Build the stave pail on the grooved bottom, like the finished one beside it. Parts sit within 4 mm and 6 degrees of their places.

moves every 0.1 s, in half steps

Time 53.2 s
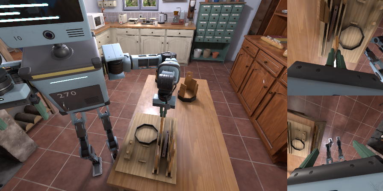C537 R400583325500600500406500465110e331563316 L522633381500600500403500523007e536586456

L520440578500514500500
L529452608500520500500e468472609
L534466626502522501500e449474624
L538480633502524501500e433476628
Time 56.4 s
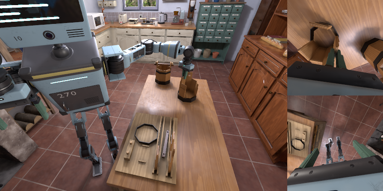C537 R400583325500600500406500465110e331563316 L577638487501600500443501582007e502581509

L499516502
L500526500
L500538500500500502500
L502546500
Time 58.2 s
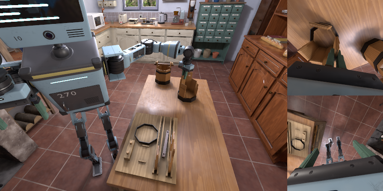C537 R400583325500600500406500465110e331563316 L577638487500600500443501582008e502580509

L501506504
L502508501
L502510500
L500512500
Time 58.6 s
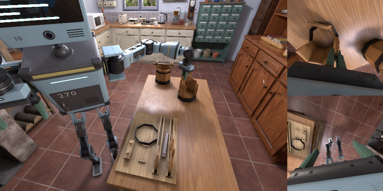C537 R400583325500600500406500465110e331563316 L577640487500600500443501582008e502581509

L500512500
L499508502
L497508503
L499514502e497512503
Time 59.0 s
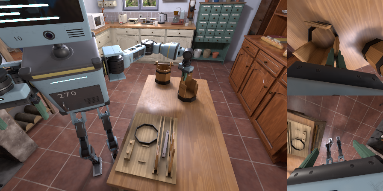C537 R400583325500600500406500465110e331563316 L577643488501600499443501582008e502581509

L500520500498500500500
L501518498
L501510498
hold
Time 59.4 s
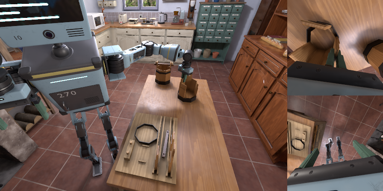C537 R400583325500600500406500465110e331563316 L577646488500600499443501582008e502584509

L500500500
hold
hold
L500500500500500500524
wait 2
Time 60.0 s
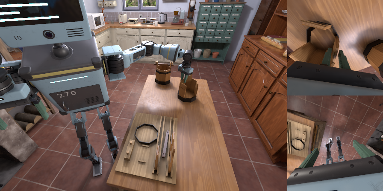C537 R400583325500600500406500465110e331563316 L577646488500600499443501582030e502584509

hold
hold
hold
L500490500
L500468500
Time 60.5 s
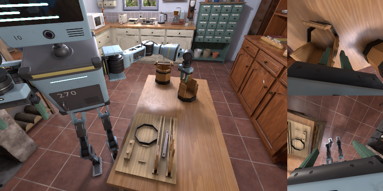C537 R400583325500600500406500465110e331563316 L577644488500600499443501582032e502583509

L498450492500498500508
L492440477500496500500
L486442452500494500500
L476454421500488500500
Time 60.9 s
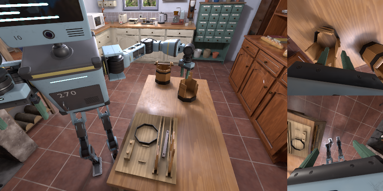C537 R400583325500600500406500465110e331563316 L575633482500600499440501580040e502579509

L468466397500484500500e512494491
L463476386500482500500e519498485
L462486382500482500500e528498479
L461492380500482502500e536498470
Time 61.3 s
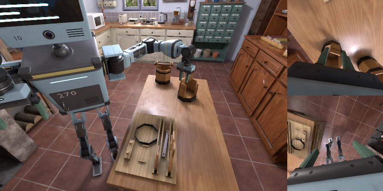C537 R400583325500600500406500465110e331563316 L566627455501600499429501571040e506578506

L463494379500480500500e542500463
L461498378500480500500e545504458
L461500378498480500500e551504448
L461504380498478500500e555508439
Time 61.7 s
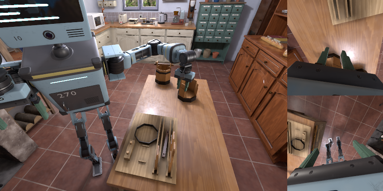C537 R400583325500600500406500465110e331563316 L559626431501600500421501561040e516578496

L463506379500478500500
L463508379500476500500
L461512380500476500500
L461512380500476500500
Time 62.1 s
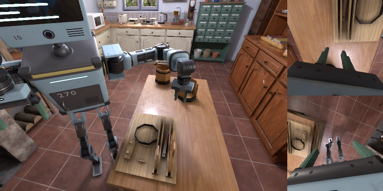C537 R400583325500600500406500465110e331563316 L549629401500600500410500544040e528580479

L461510380498476500500
L461512380498476500500
L461512380500478500500
L461514380500480500500
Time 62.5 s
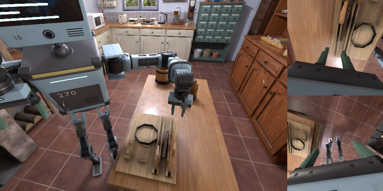C537 R400583325500600500406500465110e331563316 L540631374500600500404500528040e536584455

L463514386500484500500
L468514397500490498500e501510397
L475510418498494499500e496506420
L484506446e495504448
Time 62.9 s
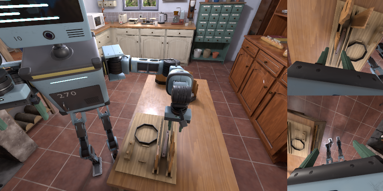C537 R400583325500600500406500465110e331563316 L533634354500600500402500521040e537588432

L491504473
L498502490
L500502498
hold
hold
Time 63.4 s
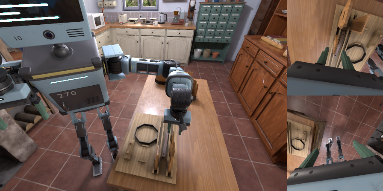C537 R400583325500600500406500465110e331563316 L533634351500600500402500521040e536588429

L500520500
L500542500
L500546500
L500536500500500500460
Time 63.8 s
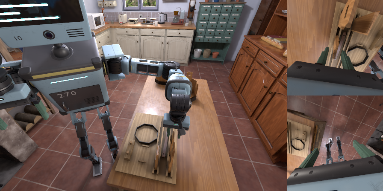C537 R400583325500600500406500465110e331563316 L533641351500600500402500521040e536590429

L500520500
hold
hold
hold
